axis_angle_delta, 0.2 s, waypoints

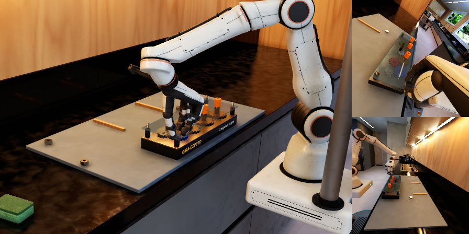R 439 192 113, 1 0 -100, -17 -99 0, 16, tips 21 48 176, 34 85 178, 8 85 177, -14 59 81, -31 59 73. Base. Camera -362 1471 736, 50 -79 -36, -83 -55 5

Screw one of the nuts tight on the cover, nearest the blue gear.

position: 0.2 -0.2 0.0; rotation: 0.01 0.02 -1.00 28.1; gripper: 0.1; thumb: 0.3 1.4 -0.4; index: -0.2 -0.8 -0.3; middle: 0.0 -0.4 -0.1; ring: -0.1 0.1 -0.1; little: 0.0 0.0 -0.1
base: 0.0 0.0 0.0
